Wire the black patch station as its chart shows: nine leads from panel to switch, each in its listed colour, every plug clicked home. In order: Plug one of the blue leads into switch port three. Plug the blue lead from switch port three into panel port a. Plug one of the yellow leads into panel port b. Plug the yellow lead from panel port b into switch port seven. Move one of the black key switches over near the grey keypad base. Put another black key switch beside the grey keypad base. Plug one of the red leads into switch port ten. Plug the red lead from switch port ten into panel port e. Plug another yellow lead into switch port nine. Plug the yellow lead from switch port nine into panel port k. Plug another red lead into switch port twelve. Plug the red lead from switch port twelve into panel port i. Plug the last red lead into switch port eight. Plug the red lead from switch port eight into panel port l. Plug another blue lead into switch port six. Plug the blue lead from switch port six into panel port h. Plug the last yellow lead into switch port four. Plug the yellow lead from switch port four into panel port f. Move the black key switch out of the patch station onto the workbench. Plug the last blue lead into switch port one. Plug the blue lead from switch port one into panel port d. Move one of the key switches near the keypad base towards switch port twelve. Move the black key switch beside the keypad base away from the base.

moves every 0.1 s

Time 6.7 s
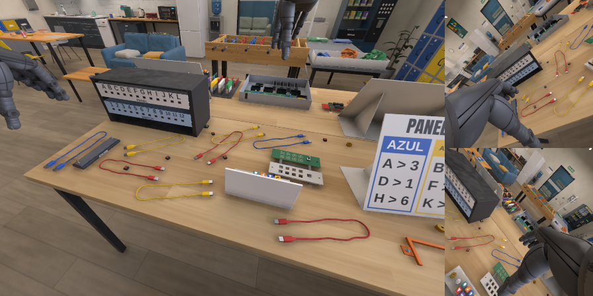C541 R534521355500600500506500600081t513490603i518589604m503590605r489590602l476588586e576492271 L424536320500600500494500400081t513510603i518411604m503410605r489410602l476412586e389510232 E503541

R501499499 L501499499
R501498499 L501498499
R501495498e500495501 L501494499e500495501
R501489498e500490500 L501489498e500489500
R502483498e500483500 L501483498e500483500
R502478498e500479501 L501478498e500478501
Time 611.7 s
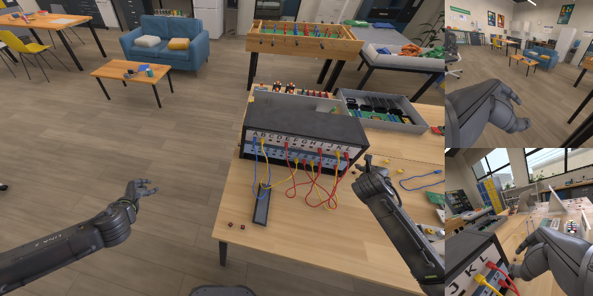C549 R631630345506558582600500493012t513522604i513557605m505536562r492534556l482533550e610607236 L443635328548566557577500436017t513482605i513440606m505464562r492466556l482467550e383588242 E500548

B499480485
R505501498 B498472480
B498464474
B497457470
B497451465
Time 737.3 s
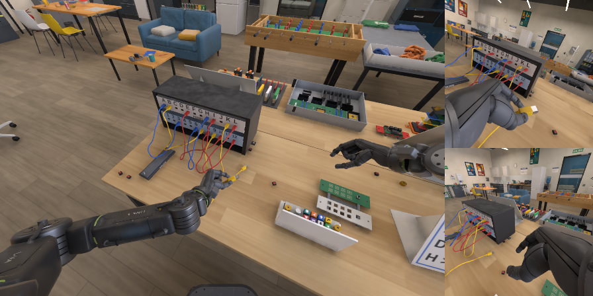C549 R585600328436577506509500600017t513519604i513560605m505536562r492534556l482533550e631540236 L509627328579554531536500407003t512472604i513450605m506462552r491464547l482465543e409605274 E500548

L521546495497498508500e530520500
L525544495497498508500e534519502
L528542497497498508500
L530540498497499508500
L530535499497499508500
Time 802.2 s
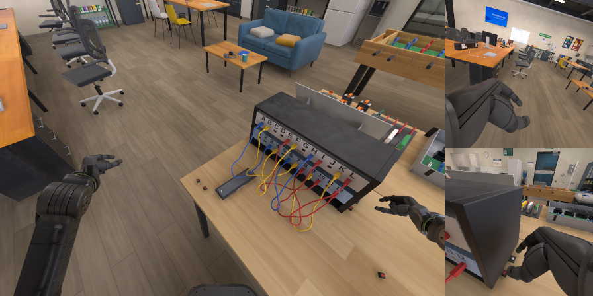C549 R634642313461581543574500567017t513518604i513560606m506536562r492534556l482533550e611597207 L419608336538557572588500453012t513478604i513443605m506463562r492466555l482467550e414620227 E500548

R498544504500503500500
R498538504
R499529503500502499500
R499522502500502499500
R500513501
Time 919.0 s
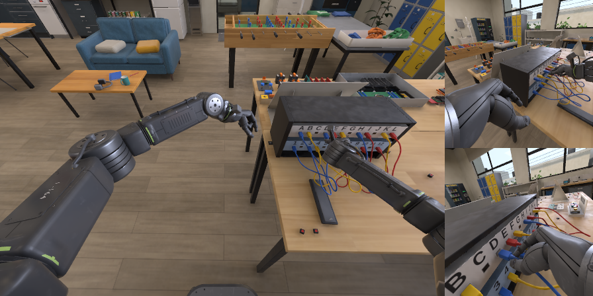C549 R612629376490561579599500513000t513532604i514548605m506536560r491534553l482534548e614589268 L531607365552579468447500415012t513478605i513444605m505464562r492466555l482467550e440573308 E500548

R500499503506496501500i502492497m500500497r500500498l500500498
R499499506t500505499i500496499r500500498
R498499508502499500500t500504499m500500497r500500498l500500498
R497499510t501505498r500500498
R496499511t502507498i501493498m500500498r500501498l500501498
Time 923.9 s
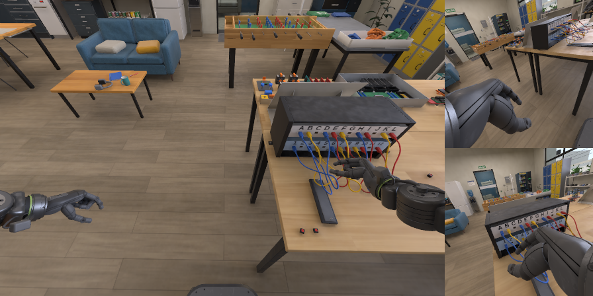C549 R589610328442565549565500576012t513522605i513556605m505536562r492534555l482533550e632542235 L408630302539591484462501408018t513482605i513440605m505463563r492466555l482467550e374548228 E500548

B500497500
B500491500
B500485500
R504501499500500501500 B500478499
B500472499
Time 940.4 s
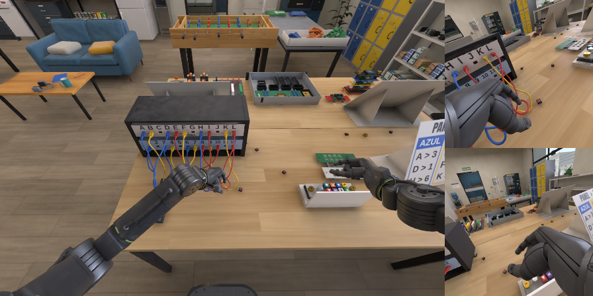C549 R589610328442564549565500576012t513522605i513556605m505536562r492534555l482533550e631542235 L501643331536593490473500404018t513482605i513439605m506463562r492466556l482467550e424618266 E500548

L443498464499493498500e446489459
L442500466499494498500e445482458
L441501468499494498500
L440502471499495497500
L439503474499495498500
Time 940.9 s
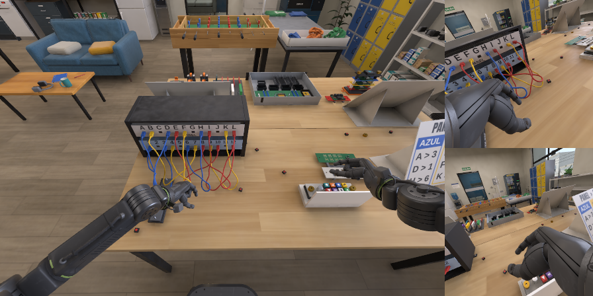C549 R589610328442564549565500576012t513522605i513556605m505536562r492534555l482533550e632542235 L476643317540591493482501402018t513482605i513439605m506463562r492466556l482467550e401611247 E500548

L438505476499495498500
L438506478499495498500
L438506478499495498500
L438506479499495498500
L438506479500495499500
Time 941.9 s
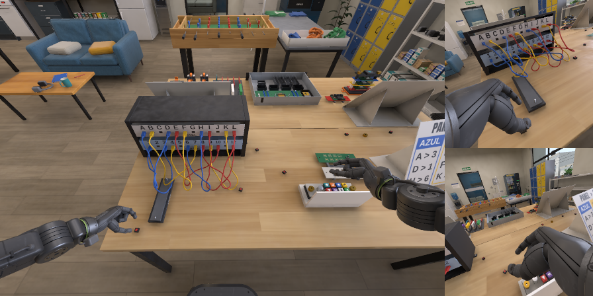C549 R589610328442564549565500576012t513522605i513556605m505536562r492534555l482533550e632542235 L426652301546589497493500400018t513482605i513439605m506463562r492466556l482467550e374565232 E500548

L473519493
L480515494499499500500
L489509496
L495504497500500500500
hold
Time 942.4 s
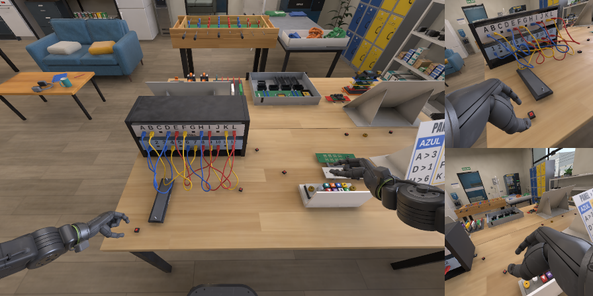C549 R589610328442564549565500576012t513522605i513556605m505536562r492534555l482533550e632542235 L419657300547588497494500400018t513482605i513439605m506463562r492466556l482467550e374563235 E500548

hold
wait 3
L501500500
hold
hold
L501500499
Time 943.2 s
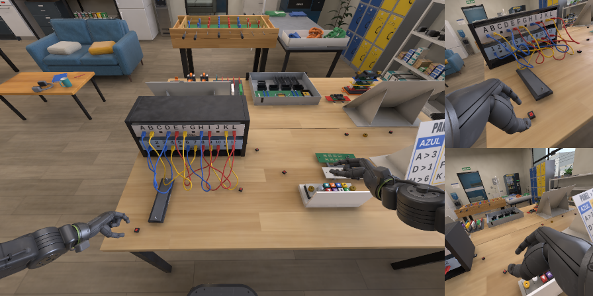C549 R589610328442564549565500576012t513522605i513556605m505536562r492534555l482533550e632542235 L419657300546589497494500400018t513482605i513439605m506463562r492466556l482467550e374563235 E500548

hold
hold
L503505500500499500500
L506511502500497500500
L510517505500496500500
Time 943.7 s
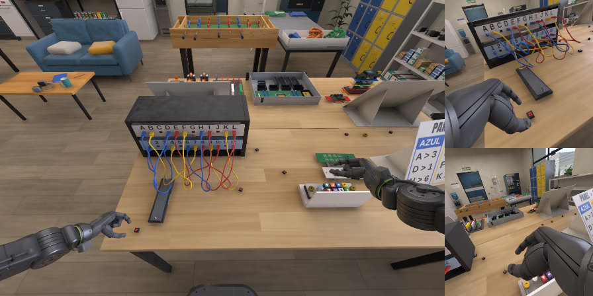C549 R589610328442564549565500576012t513522605i513556605m505536562r492534555l482533550e632542235 L420659300546589498495500400018t513482605i513439605m506463562r492466556l482467550e374566234 E500548

L512520506500496500500
L511521505
L507521503
L504517501500499500500
L501513500
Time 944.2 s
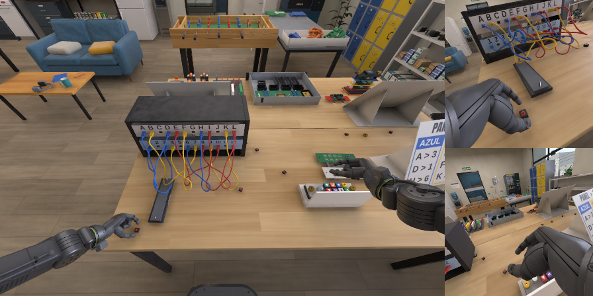C549 R589610328442564549565500576012t513522605i513556605m505536562r492534555l482533550e632542235 L424668303547588499499500400018t513482605i513439605m506463562r492466556l482467550e377578233 E500548

hold
L500503499
hold
Lt500497500i500503500
Lt500495500i500505500
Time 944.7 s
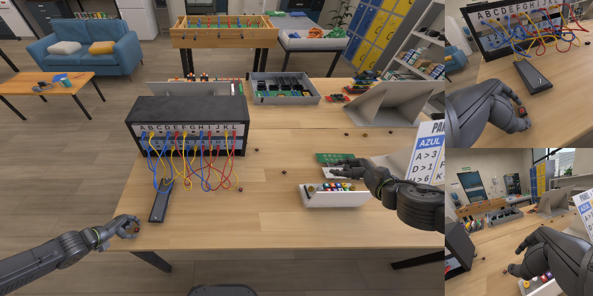C549 R589610328442564549565500576012t513522605i513556605m505536562r492534555l482533550e632542235 L424670303547588499499500400017t513481605i513440605m506463562r492466556l482467550e378579233 E500548

Lt500495500i500505500
Lt500495500i500505500
Lt499495500i500505500
Lt499495500i500505500
Lt499495500i500506500
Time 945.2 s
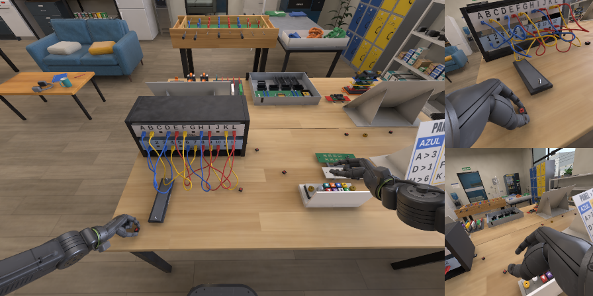C549 R589610328442564549565500576012t513522605i513556605m505536562r492534555l482533550e632542235 L424670303547588499499500400006t513474605i513448606m506463562r492466556l482467550e378579233 E500548

Lt500494500i501506500
Lt499497499i500502499
Lt500493498i501506498r500500499l500500499
Lt500489496i501509496m500500497r500500497l500500498
Lt500491497i501507497
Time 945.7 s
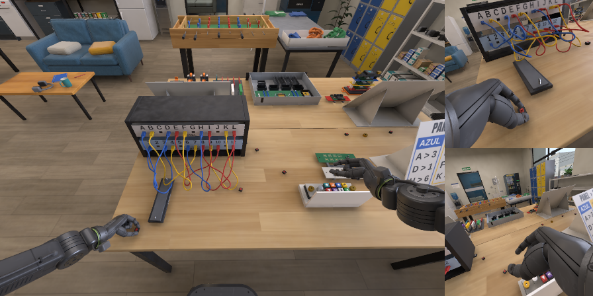C549 R589610328442564549565500576012t513522605i513556605m505536562r492534555l482533550e632542235 L424670303547588500499500400003t513472605i513450605m506463560r492466554l482467549e378579233 E500548

Lt500495498i501504498l500500498
Lt500496499i501504499m500500497r500500498l500500498
hold
hold
L500492499
L500484499
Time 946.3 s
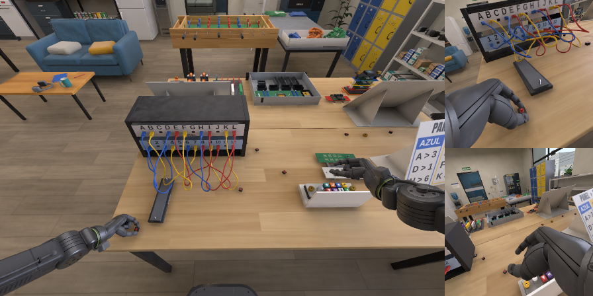C549 R589610328442564549565500576012t513522605i513556605m505536562r492534555l482533550e632542235 L424668303547588500499500400004t513473605i514450605m506463557r492466551l482467546e378579233 E500548

L503473500
L508466502
L522467505
L536474509
L545484512500499500500t501494498i500505498r499499499l500499499
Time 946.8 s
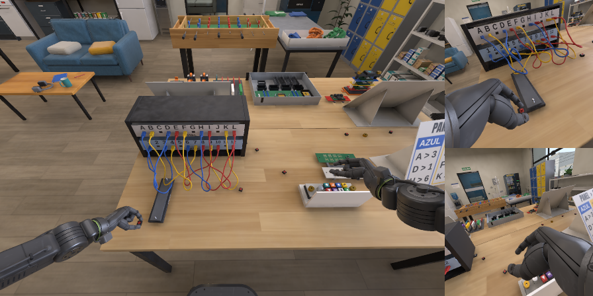C549 R589610328442564549565500576012t513522605i513556605m505536562r492534555l482533550e632542235 L432656305546589499500500400004t513473605i514450605m506463557r492466551l482467546e377575231 E500548

L549491514t501493498i500506498m500500499
L551496513501499499500t501492498i501507498r500499498l500499499e522548500
L552497514501499499500t501491498i501508498m500500498l500500498
L552498514m500500498r500499498l500499498
L552499514500498500500i501509497m500500498r500499498
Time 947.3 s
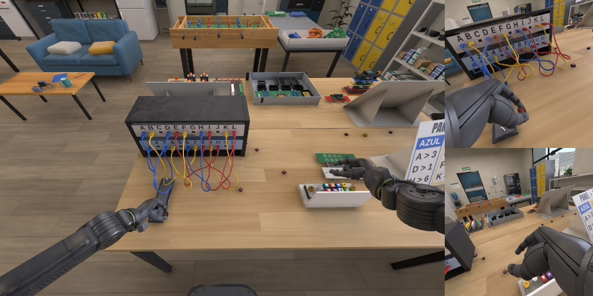C549 R589610328442564549565500576012t513522605i513556605m505536562r492534555l482533550e632542235 L455655311547588501501500400003t513472605i513450605m506463555r492464549l482465544e387596231 E500548

L552499513t501492497m500499498
L551500513t501495498i501506498
L550501514501499500500t501496499i501504499m500500501r500500501l501501501
L549505514m500501502r500501502
L546513512500499500500t500495499m500501503l500501502
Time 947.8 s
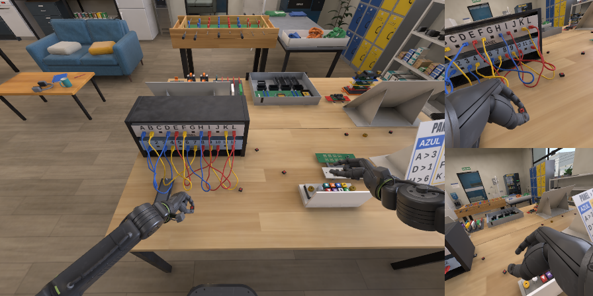C549 R589610328442564549565500576012t513522605i513556605m505536562r492534555l482533550e632542235 L477656318546589502503500400004t514473605i514450605m506463555r492465549l482466544e405615236 E500548

L540520510500499499500t500494498
L526527506t500493498i500506498
L512529502i501507498m500500499
L503526499t501492498i501508498r500500499l501500499
L499520499t501494498i501506498l500500499
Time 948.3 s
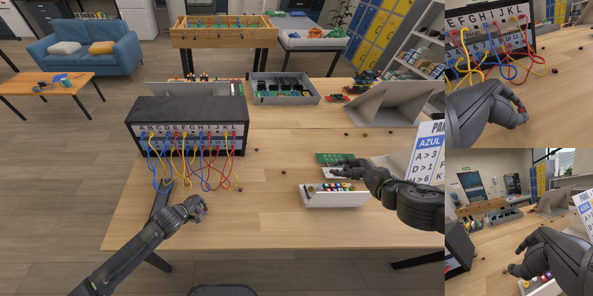C549 R589610328442564549565500576012t513522605i513556605m505536562r492534555l482533550e631542235 L486668320547588502504500400003t514472604i513450606m506463555r492465549l482466545e417622238 E500548

L498512499t500498499i500502499m500500501
Lt500501500i500499500r500500501l500500501
Lt500501500i500498500r500500501l500500501
Lt500502500i500498500
Lt500502500i500497500
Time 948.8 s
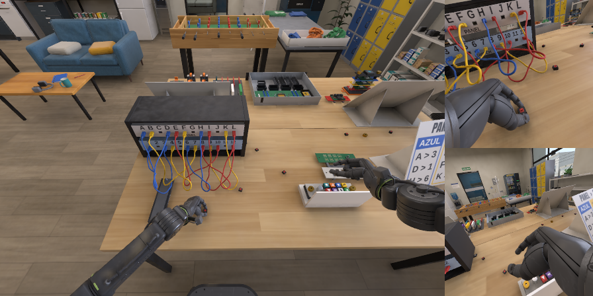C549 R589610328442564549565500576012t513522605i513556605m505536562r492534555l482533550e631542235 L486670320547588502504500400007t513474604i513447605m506463556r492465550l481466545e418622238 E500548

Lt500505500i500494500m500500501r500500501l500500501
Lt499507500i499492500m500500502r500500502l501501502
Lm499499503l501501502
Lm499500504r500500502l501501502
Lm500500504l500501502
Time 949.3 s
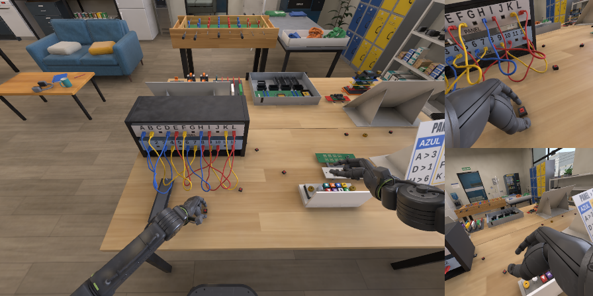C549 R589610328442564549565500576012t513522605i513556605m505536562r492534555l482533550e631542235 L486670320547588502504500400018t513481604i512439605m505463560r492465553l482467548e418622238 E500548

Lr500500502
hold
Ll500500501
Lr500501501
Ll500499501
hold
Lr500500501
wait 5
L498499499
hold
hold
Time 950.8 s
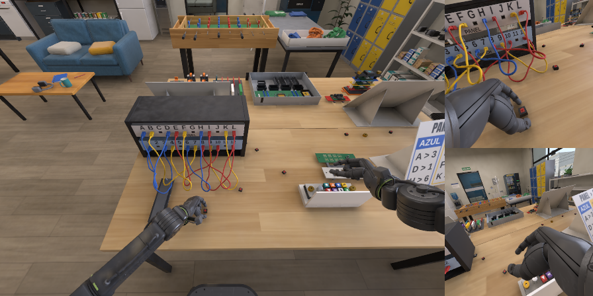C549 R589610328442564549565500576012t513522605i513556605m505536562r492534555l482533550e631542235 L485670320547588502504500400018t513482604i512439605m506463562r492466556l482467550e417622238 E500548

hold
Rt500497500i500503500 L499492499
Rt500492500i500508500 L499483499e494497504
Rt500487500i500513500 L499471499e492496505
Rt500487500i500513500 L499462499e490495506
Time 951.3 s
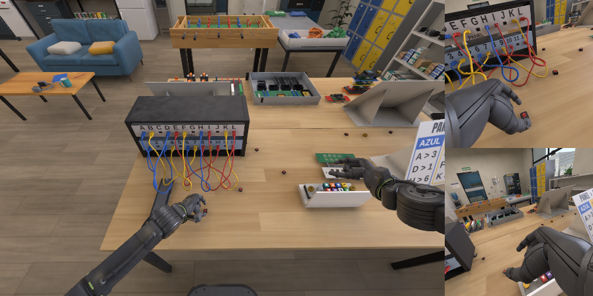C549 R589610328442564549565500576026t513513605i513566606m505536562r492534555l482533550e631542235 L485663320547588502504500400018t513482604i512439605m506463562r492466556l482467550e416621239 E500548

L495453499500499498500e488493505
L490448498500498497500t500503500i500498500e484491504
L485446497500496494500t500509500i500492500e480488501
L480446497501495492500t500511500i500490500
L476448496501495491500
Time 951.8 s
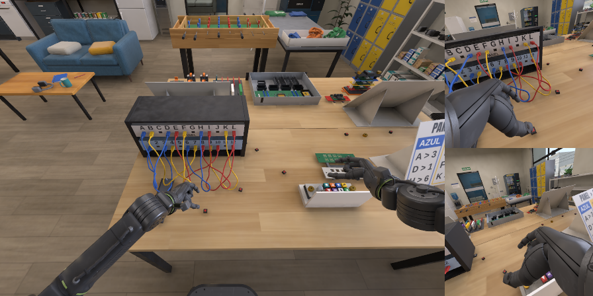C549 R589610328442564549565500576035t513506605i513572605m505536562r492534555l482533550e631542235 L480640320553585505509500400031t512490604i512431605m506463562r492466556l482467550e408617240 E500548

L475450496501495491500
L477455496501495491500
L480461496501495492500
L484469497501496494500
L488475497501497495500
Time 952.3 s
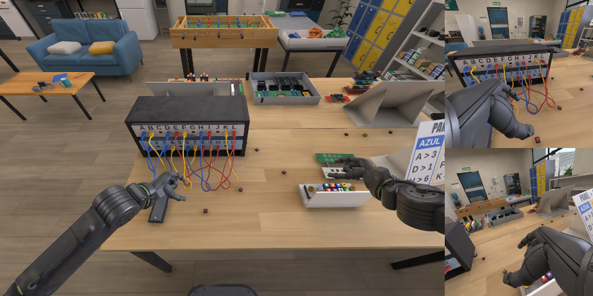C549 R589610328442564549565500576035t513506605i513572605m505536562r492534555l482533550e632542235 L472622319562578510516500401035t512493604i512429605m506463562r492466556l482467550e399610237 E500548

L492485498
hold
hold
hold
hold
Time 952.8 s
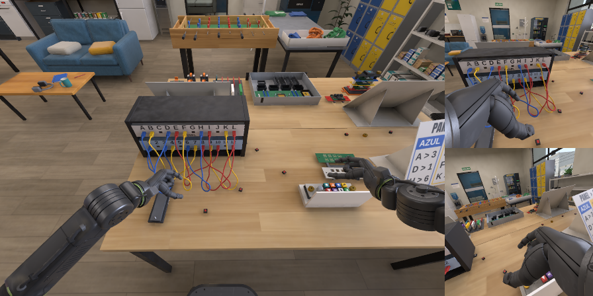C549 R589610328442564549565500576035t513506605i513572605m505536562r492534555l482533550e632542235 L470620318563577511517500402035t512493604i512429605m506463562r492466556l482467550e397609237 E500548

hold
hold
hold
hold
hold
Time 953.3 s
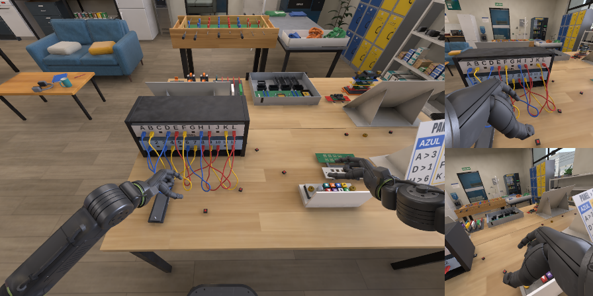C549 R589610328442564549565500576035t513506605i513572605m505536562r492534555l482533550e632542235 L470620318563577511517500402035t512493604i512429605m506463562r492466556l482467550e397609237 E500548

done
